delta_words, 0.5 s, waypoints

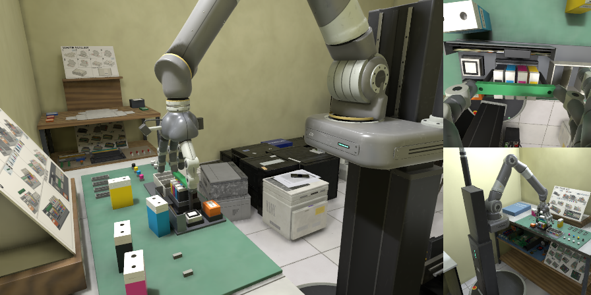R -114 291 745, -1 100 -1, -46 0 89, 112, tips 0 -71 176, 30 97 176, 0 64 178, -30 94 176. Camera 394, -1 28 96, 100 3 0

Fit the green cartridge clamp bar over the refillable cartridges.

R down 5 tipright 1 close 15t500542497i500500500m500440487r500500500
